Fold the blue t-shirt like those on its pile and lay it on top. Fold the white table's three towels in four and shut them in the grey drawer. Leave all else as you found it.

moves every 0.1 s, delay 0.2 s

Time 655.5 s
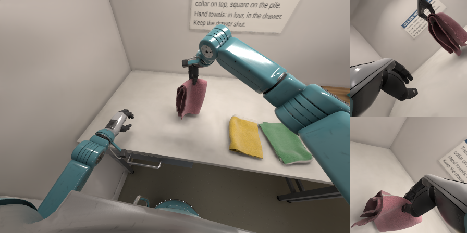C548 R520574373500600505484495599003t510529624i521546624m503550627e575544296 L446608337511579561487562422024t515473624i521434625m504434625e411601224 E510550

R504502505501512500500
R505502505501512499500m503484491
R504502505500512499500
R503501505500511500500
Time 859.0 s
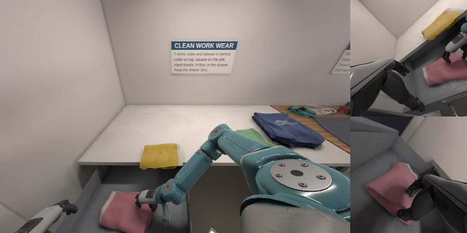C528 R467659317485599504404485525050t515514624i521579625m504579625e548572340 L422609280498600509525509404088t515505625i521402625m504402626e388560191 E455530

R500505500
R500506500
R501506500
R501506500500500500500m500501500
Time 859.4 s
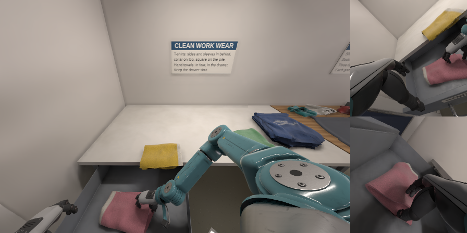C528 R466660317485599504404485525050t515514624i521579625m504579625e548573339 L422609280498600509525509404088t515505625i521402625m504402626e388560191 E455530

R501506500500500500500i500501500
R501506500
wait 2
R501506500500500501500t500505500i500495500m500496500
hold
R501506500501500502500m500496500
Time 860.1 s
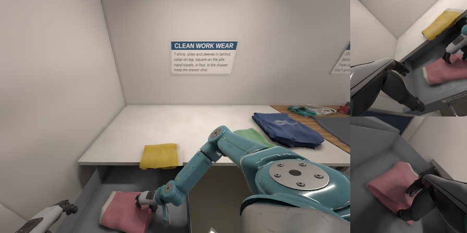C528 R466661317485599505405484525050t515514624i521579625m504579625e548574339 L422609281498600509525509404088t515505625i521402625m504402626e388560192 E455530

R502506500501500502500t501504500i500495500m500496500
R503506500500500503500t501504500i500495500m500496500
R502506500500500503500i500495500m500496500
R502506500501500503500t500503501i500494500m500496501
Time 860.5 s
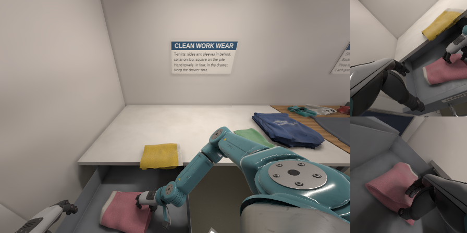C528 R466661317482598506405481525042t515519624i521575625m504576625e549575338 L422609281498600509525509404088t515505625i521402625m504402626e388560192 E455530

R502506500501500504500t500502501i500494500m500496501
R503506500501500504500t500502501i500494500m500495501
R503507500501500504500t500503500i500493499m500494499e504506496
R502507500501500504500t500503500i500493499m500494499
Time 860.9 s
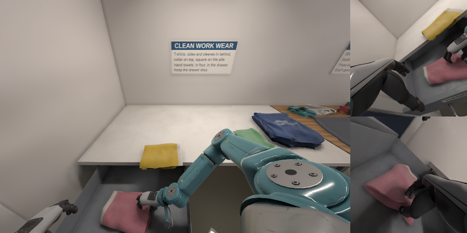C528 R466661317477597506406476524032t515525624i521571626m504572626e552577337 L422609281498600509525509404088t515505625i521402625m504402626e388560192 E455530

R502506500501500504500t500503500i500493499m500494499
R502506500501501504500i500494500m500495500
R502506500501501503500t500501501i500494500m500495500
Rt500502501i500494500m500495500
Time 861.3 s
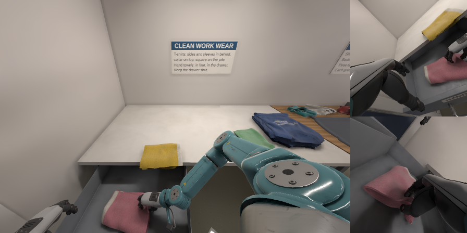C528 R466661317471595508408470524022t515530624i521566626m504567625e554579336 L422609281498600509525509404088t515505625i521402625m504402626e388560192 E455530

R501506500500500501500i500492499m500494499
Rt501503500i500491499m500493499
Rt501504500i500495499m500498499
Rt501505500i500497499
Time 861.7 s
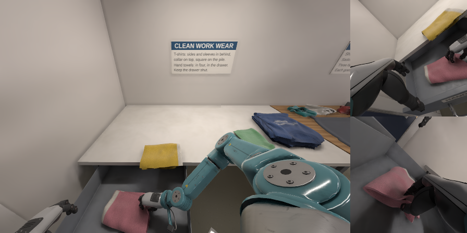C528 R466661317468594509409466524017t514532624i521563627m504565626e555580335 L422609281498600509525509404088t515505625i521402625m504402626e388560192 E455530

Rt501507498i499490497m500495498
Rt503520492i499481493m500490496
Rt505532485i498472488m501485494
Rt505533483i498472487m501485494
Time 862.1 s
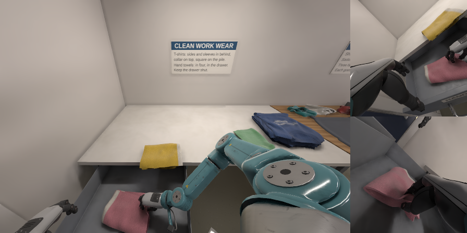C528 R466661317467594509409466524013t514534624i521561627m504564626e555580335 L422609281498600509525509404088t515505625i521402625m504402626e388560192 E455530

Rt505531484
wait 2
Ri497473487m500486494
hold
Rt505530485i497472487
hold
Rm500485494
R502505499t505531484
R502503500
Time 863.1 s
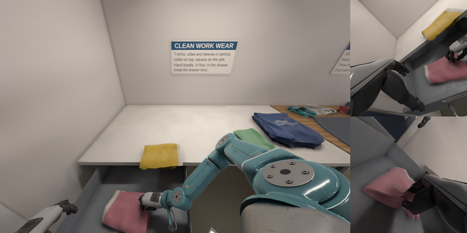C528 R466661317466594509409465524006t515539623i522558626m505561625e555580335 L422609281498600509525509404088t515505625i521402625m504402626e388560192 E455530

R501500500i497472486
R500497500
R499494500
R499492501
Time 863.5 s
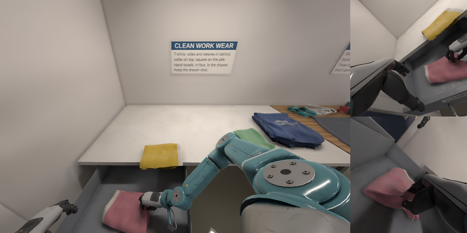C528 R466660317467594509409466524005t515539623i522558626m505560626e555580335 L422609280498600509525509404088t515505625i521402625m504402626e388560192 E455530

R498491502t505532484
R497491501501500501500
R496491501
R496491501500500501500m500486494
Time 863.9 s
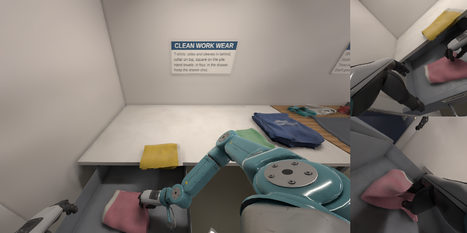C528 R465656317467594509409466524005t515539623i522557626m504560625e556578336 L422609280498600509525509404088t515505625i521402625m504402626e388560191 E455530

R495491501500500502500i497472486
R495491501
R496492501m501486493
R496494501500500501500t505533483i497471486
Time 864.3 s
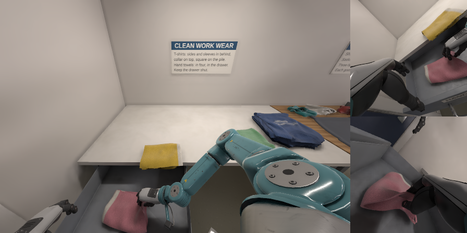C528 R463653317465593509410464524005t515538623i522557626m504559626e556577337 L422609280498600509525509404088t515505625i521402625m504402626e388560191 E455530

hold
R499499500
R500500500
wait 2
R502503499t505532484i497472486
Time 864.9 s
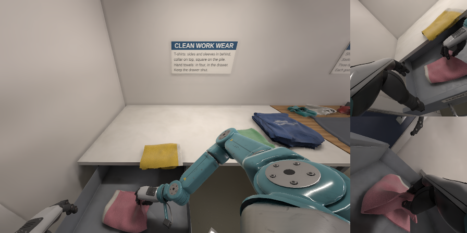C528 R462650318465593509410463524005t515538623i522557627m504559626e555576337 L422609280498600509525509404088t515505625i521402625m504402626e388560191 E455530

R504506499t503522491i498481491m500491495e500501499
R504506499t501505499i499495497m500498498e500501499
R502505500t500495501i500503499m500502499e500502499
R501504500t501495501i500504499e500502499
R500503500t501496501i500503499
